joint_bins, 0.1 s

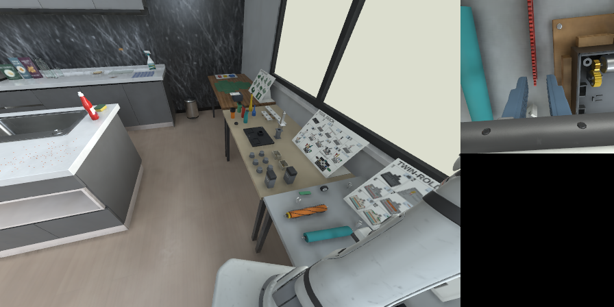R joints 58 18 141 -1 21 13, 232 -279 81, 0 0 -100, -94 -34 0, 23. Torso joints 496. Base. Camera 7 161 735, 74 9 -66, 12 -99 0

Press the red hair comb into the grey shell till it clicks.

128 129 129 128 126 128 53 128 128 128 128
